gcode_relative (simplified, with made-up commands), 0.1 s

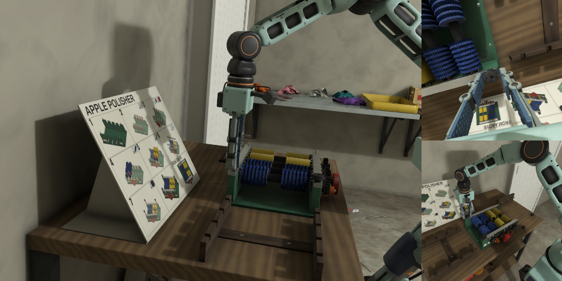R 593 158 118, 1 0 -100, 6 100 0, 36. Base. Camera 473 1152 400, 17 -96 -23, -98 -20 7

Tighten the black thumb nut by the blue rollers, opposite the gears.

G91 G1 X0.0 Y0.0 Z0.0 A0.0 B0.0 C12.2 S36.1
